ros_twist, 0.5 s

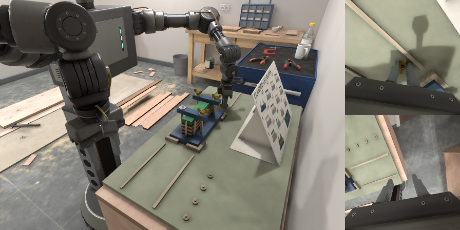R 441 -390 255, 0 0 -100, -20 -98 0, 50. L 553 358 34, 0 0 -100, 41 -91 0, 20. Base. Camera 752 -627 600, -40 74 -54, 89 46 -2

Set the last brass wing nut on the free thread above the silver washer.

right_twist: {linear: {x: 0.000, y: 0.000, z: 0.000}, angular: {x: 0.00, y: 0.00, z: 0.00}}
right_gripper: {position: 0.050}
left_twist: {linear: {x: -0.009, y: -0.020, z: 0.112}, angular: {x: 0.00, y: 0.00, z: -0.14}}
left_gripper: {position: 0.000}
cmd_vel: {linear: {x: 0.000, y: 0.000}, angular: {z: 0.000}}
